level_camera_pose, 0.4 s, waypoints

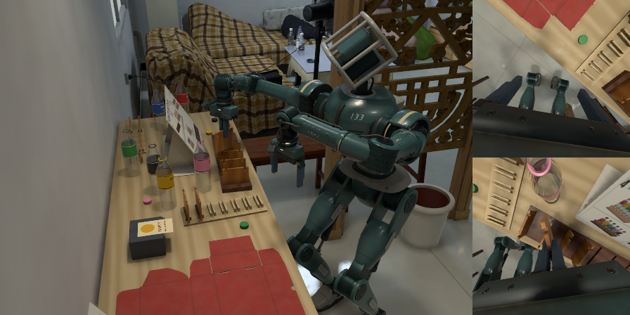R -80 772 1603, -4 99 -13, -76 5 65, 5. L 135 765 1256, 0 100 0, -61 0 79, 110. Base. Camera 971, -2 48 88, 100 4 0
R480693651496599487424505565005 L534691564500600500439500579110 B500500500

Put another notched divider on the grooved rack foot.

R480698688499600496465503594000
